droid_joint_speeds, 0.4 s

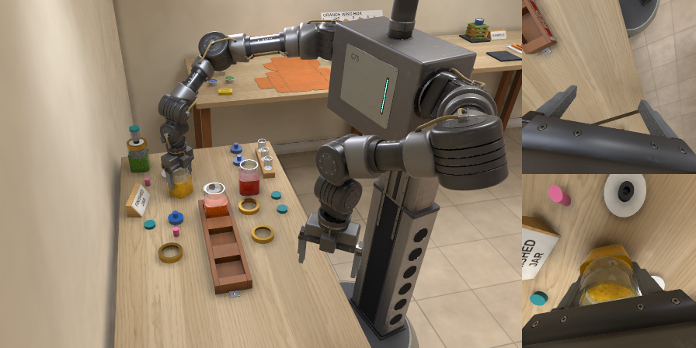R joints 83 35 -125 69 -52 8 11, 572 -396 911, 0 0 -100, -89 -45 0, 74. L joints 112 44 -127 125 -64 1 -151, 430 311 1093, 0 0 -100, -68 73 0, 110. Torso joints 904. Base. Camera 889 882 1832, -37 -74 -57, -90 44 1

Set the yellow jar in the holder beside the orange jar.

[0.34, -0.05, 0.02, 0.20, -0.27, 0.09, 0.31, 0.42, -0.01, 0.01, -0.01, -0.01, 0.01, -0.01, -0.02, 0.00, 0.005, 0.000, 0.000, 0.000]
